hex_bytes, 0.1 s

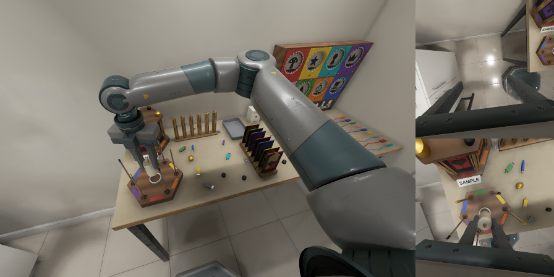R -203 413 320, 1 100 0, 100 -1 -7, 36. L -624 231 157, 0 100 0, 96 0 28, 128. Base. Head -16 42. Camera 526, 0 67 74, 100 0 0

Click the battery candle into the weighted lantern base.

7FF807833800800800CAE800800800800800800000800800800800800
